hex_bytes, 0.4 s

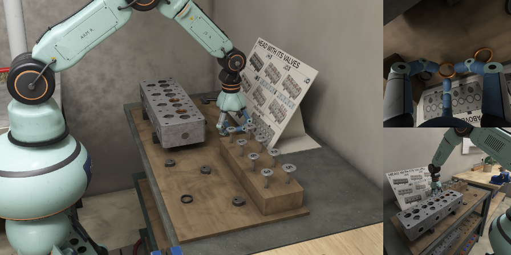R 107 645 1223, 0 100 0, 62 0 78, 32, tips 0 -25 132, 20 11 131, -20 12 132. Base. Camera 681, -2 45 89, 100 4 0

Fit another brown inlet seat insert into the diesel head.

A0D7BE4C3800800800E1A8008197EC7DB7F07DA8287E57E6800800800
